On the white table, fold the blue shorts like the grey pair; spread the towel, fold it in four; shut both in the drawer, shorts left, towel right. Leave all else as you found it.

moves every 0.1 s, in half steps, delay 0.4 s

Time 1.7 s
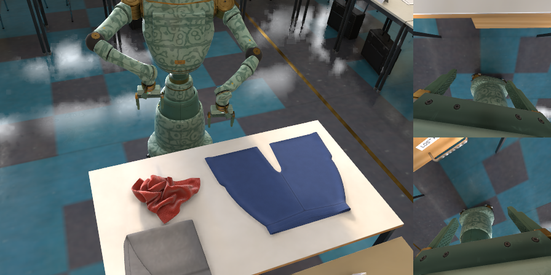C544 R444810617499600501401499489110e381731643 L537835615500600499401500488110e577759672

hold
R494494499 L500490502
R489488495500500500494 L499478504500500500494
R478480490 L497460505
R468474486500500500494 L492442506500500500495
R462466480 L488426507
R456460477500500500495 L483418510500500500494
R456460477 L479420511
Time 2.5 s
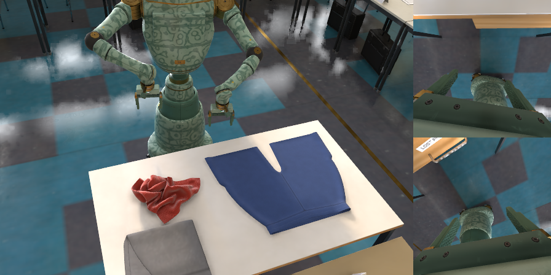C544 R442809617499600501401499489104e381731644 L537833615500600499401500488104e578758672

R458462477500500500495 L476426513502500500495
R464464477498502501500 L472436512502502500500
R468468478496506501496 L470448513502506499496
R472472479494512501500 L468458515502512499500
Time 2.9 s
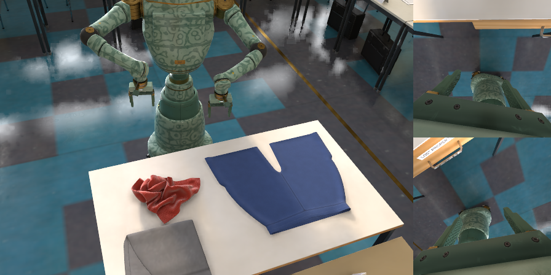C544 R434802612500600501401500489093e375726646 L534817617500600499401500488093e582752671

R475474477489518501496 L463464516500520500496
R475472475487522501500 L459466517500522500500
R477472476487524501496 L454466518502522500496
R477474478487524501500 L449468516502524500500
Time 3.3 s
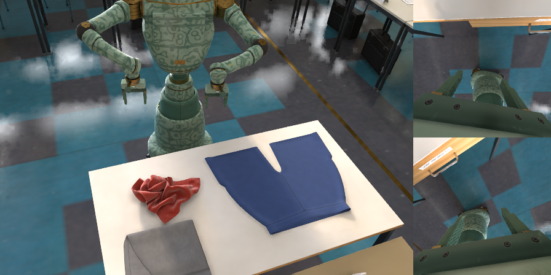C544 R427795608499600499400499492084e371722649 L528805619500600499400500491084e583745668

R477476478485524502495 L444470517500524500495
R477476478485522502500 L439472520500524500500
R479476478487522501496 L434472519500522500496
R481476479487522501500 L429474520502522500500
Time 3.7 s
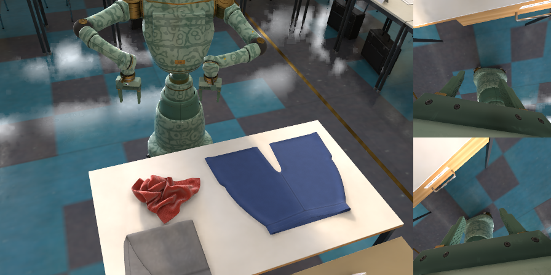C544 R422789602498600491400499508076e368719651 L519797623500600500400500507076e580742664

R481478477485524501496 L425476519500522500496
R483480477485524501500 L421478522500524500500
R484480480487522501496 L416480523500524500496e432496473
R486482480487522501500 L412482524502522500500e428498476
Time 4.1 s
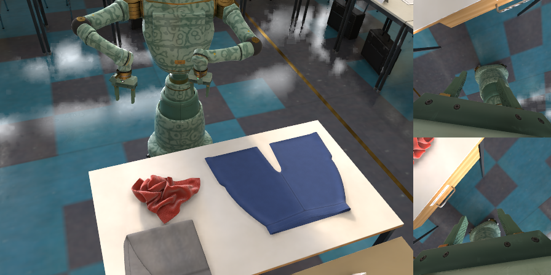C544 R417784598494598482403499525067e365718653 L506792626500600499403500524067e572739659

R488482481485522501496 L408484523500522500496e421496478
R490484481485522502500 L404488524500524500500
R490486483487524503496 L401490525500524502496
R494490484487522501500 L404492524500522502500
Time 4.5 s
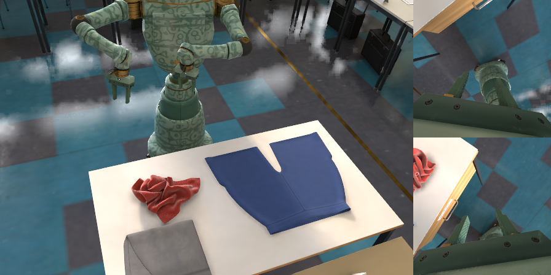C544 R413780593490596473409502541059e364717654 L489787631500600500408500540059e560736653

R496492484488518499500 L410494521500518502500
R497494489492514500500 L428496517500514502500e431504504
R498494493494512501500 L447498514500510502500e449506506
R501496496 L469498509500508502500e470506505
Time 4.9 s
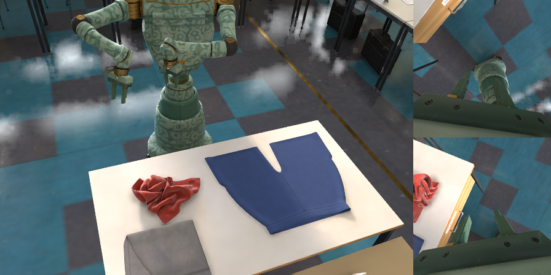C544 R411777589483593466417505555051e365716653 L468785636500600500417500555051e542735649

R502498499498502501500 L487498503
hold
L500500500
hold
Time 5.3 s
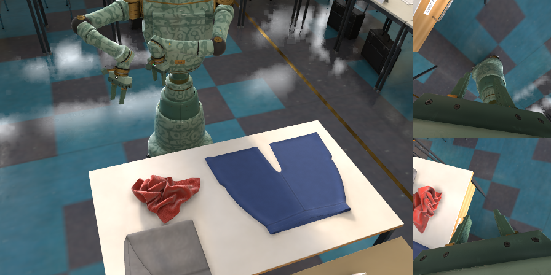C544 R410776586480591463423509563051e366716652 L454784639500600501422500563051e527735649

hold
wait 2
R500498502
hold
hold
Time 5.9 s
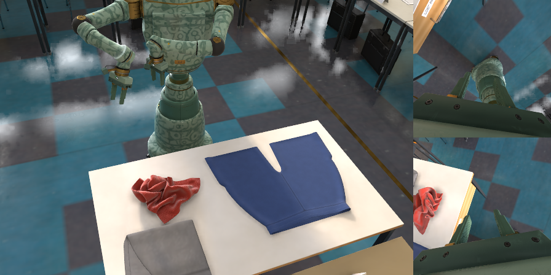C544 R411776586479590462423509563051e367716652 L453784639500600500423499564051e525735650

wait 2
B502499501
B504499502
B506498502
B508498503
B510497504
B511497505
B513496506
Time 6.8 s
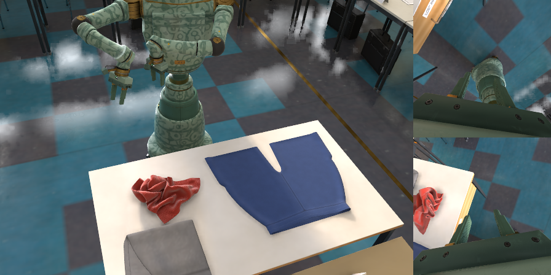C544 R411776585479590462423509563051e366716651 L454784638500600500423499563051e525735649

B515495507
B517495507
B518495508
B520494509
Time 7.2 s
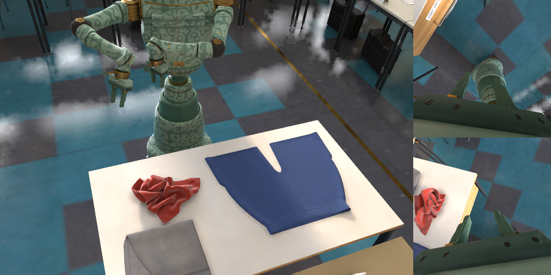C544 R412776580480590462422509562051e367716646 L454784634500600500422499563051e525735645

B522493509
B523493510
R500500500 B524493510
B525493511
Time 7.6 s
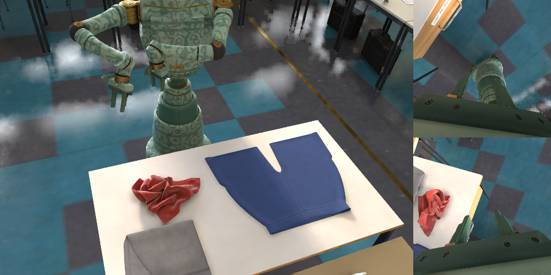C544 R414776571481590461421509560051e367716636 L455784626500600500421499561051e526735640

B526493511
B527492512
B527492512
B528492512
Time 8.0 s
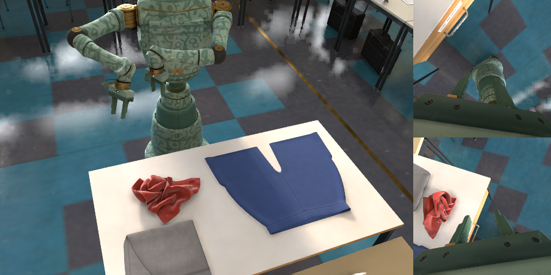C544 R417776559482590461419509558051e368716624 L456784615500600500419499558051e527735631

B529491512
B529491513
B529491513
B529492512
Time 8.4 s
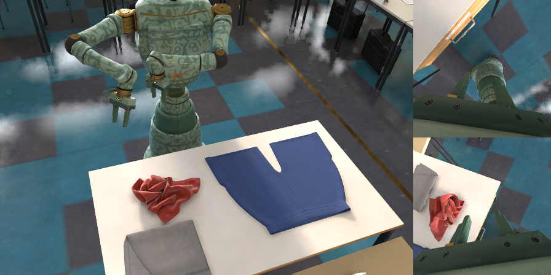C544 R421776546483590460417509555051e370716609 L458784603500600500417499556051e528735622

B529492512
B529491513
B529491513
B528492512
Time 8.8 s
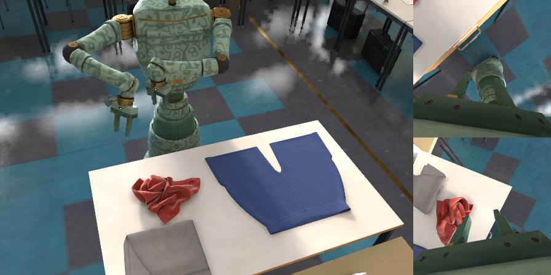C544 R425776531485590460415509552051e372716592 L461784590500600500415499552051e530735611

B527492511
B527492512
B526492511
B525493511
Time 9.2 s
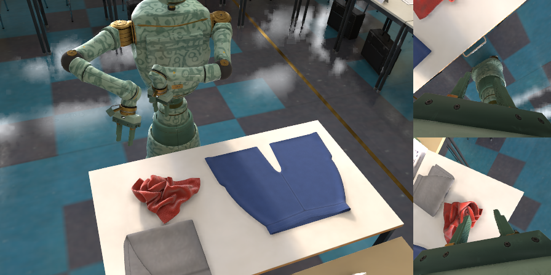C544 R431776517486590459413509549051e375716576 L464784577500600500413499549051e532735601

B524493510
B523493510
B521494509
B520494509
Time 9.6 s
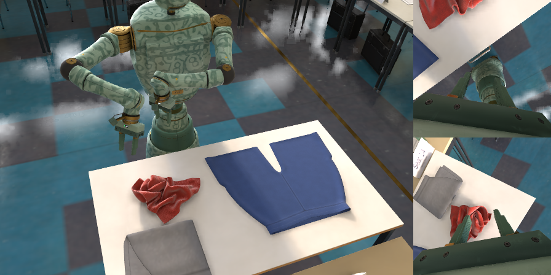C544 R436776504487590459412509546051e379716561 L467784565499600500411499546051e535735591

B518495508
B517495507
B515495506
B513496506
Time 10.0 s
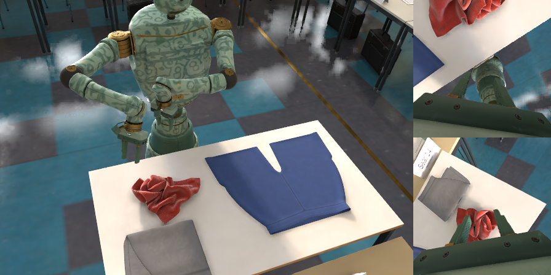C544 R441776494489590459410509543051e382716549 L470784555499600500410499544051e537735583

B511497505
B510497504
B508498503
B506498503
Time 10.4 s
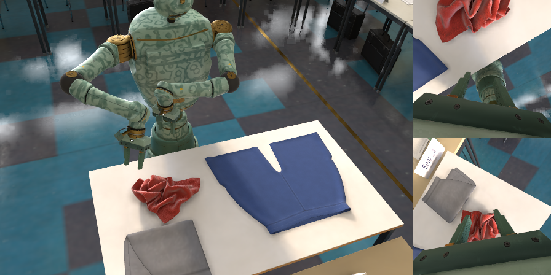C544 R444776486489590458409509541051e385716539 L472784548499600500409499542051e539735577

hold
B501499501
hold
hold
